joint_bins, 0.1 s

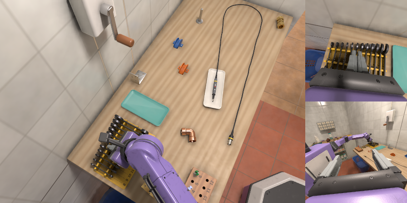R joints 141 53 44 98 50 -86 110, 454 -107 324, -25 97 -7, 97 25 2, 94. L joints 118 90 61 76 53 64 16, 519 728 47, 49 41 -77, 65 -76 0, 5. Torso joints 599. Camera 276 662 761, 44 -14 -89, -34 -94 -2

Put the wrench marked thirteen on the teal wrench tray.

128 128 128 128 128 128 128 255 127 128 127 128 129 126 129 21 128
